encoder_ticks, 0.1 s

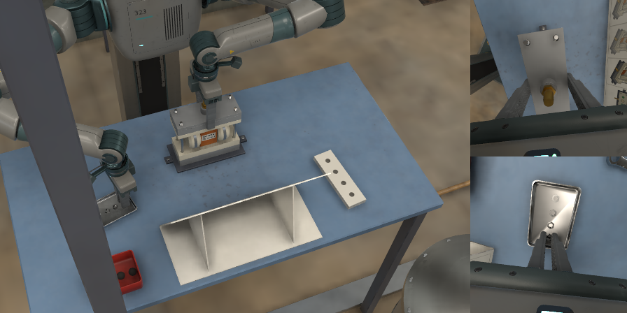R joints 103 49 -113 113 -87 75 -38, 553 -271 898, 0 0 -100, -98 -19 0, 12. L joints 114 20 -96 118 111 -82 3, 457 20 1053, 0 0 -100, 100 -3 0, 75. Torso joints 671. Base. Camera 1532 -394 2420, -53 26 -81, 39 92 3
3225,2605,762,3339,1058,2900,1612,12,3341,2279,954,3387,3307,1117,2080,75,671,0,0,2048

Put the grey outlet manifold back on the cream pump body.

3224,2605,762,3339,1058,2900,1612,7,3340,2279,953,3387,3307,1117,2079,98,671,0,0,2048
